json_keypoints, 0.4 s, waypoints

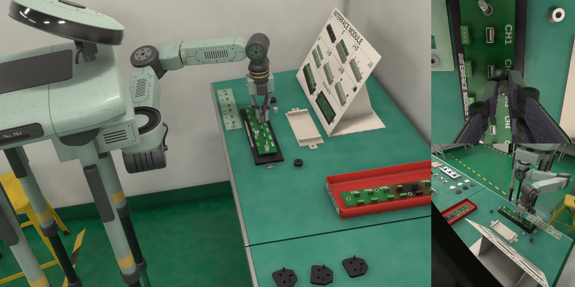R 632 211 55, 0 -1 -100, 99 -14 0, 11. Base. Camera 253 -1074 939, 13 79 -59, 96 -24 -11
{"arm": {"points": [632.9, 211.8, 174.9, 616.8, 213.2, 55.0, 647.9, 208.9, 54.9]}, "base": [0.0, 0.0, 0.000]}

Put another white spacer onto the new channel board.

{"arm": {"points": [632.5, 211.1, 173.9, 612.0, 214.0, 53.9, 653.1, 207.8, 53.9]}, "base": [-0.6, 0.1, 0.000]}
